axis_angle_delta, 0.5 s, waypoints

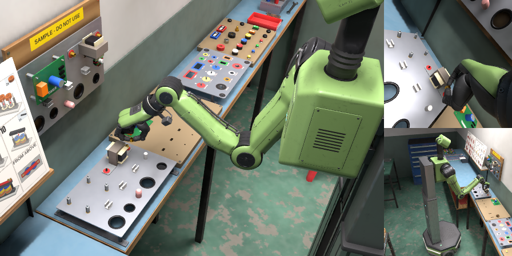R 552 -133 84, 4 -11 -99, 97 25 1, 1, tips 17 34 106, 19 56 108, 7 44 67, -10 41 60. Base. Camera 209 871 1011, 12 -76 -63, -97 -22 8

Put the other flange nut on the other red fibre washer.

position: 0.4 0.9 0.2; rotation: -0.13 -0.17 0.98 2.3; gripper: 0.0; thumb: 0.0 0.2 -0.1; index: 0.0 -0.2 -0.2; middle: 0.0 0.0 0.1; ring: 0.0 0.0 0.0
base: 0.0 0.0 0.2
